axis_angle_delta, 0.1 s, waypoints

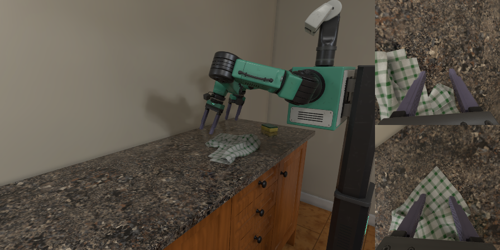R 533 -156 118, 27 -3 -96, -57 -81 -13, 51. L 492 136 114, 22 24 -95, 98 -1 22, 51. Camera -171 1014 405, 65 -72 -24, -75 -67 0

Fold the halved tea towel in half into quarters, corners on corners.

right position: 4.3 -1.4 -0.5; rotation: -0.28 -0.23 0.93 16.1
left position: 3.4 -2.5 -0.5; rotation: -0.92 -0.31 -0.24 6.6
